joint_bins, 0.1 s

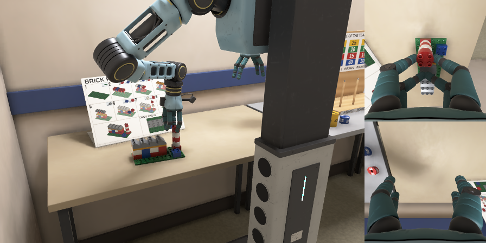R joints 42 54 -56 127 -115 100 153, 366 -186 257, 0 0 -100, 0 100 0, 112, tips 19 -66 131, 19 66 131, -19 66 131, -19 -66 131. L joints 8 58 -54 125 34 -83 52, 284 230 103, 2 8 -100, -99 13 -1, 25, tips 19 20 130, 19 -21 131, -19 -5 125, -19 5 125. Torso joints 813. Base. Camera -667 616 510, 85 -39 -35, -42 -91 -2

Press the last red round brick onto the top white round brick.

128 128 128 128 128 128 128 255 128 128 128 128 128 128 128 128 128 128 128 128 128 127 128 126 127 129 128 23 128 128 128 128 128 128 128 128 128 128 128 128 128 128 128 128
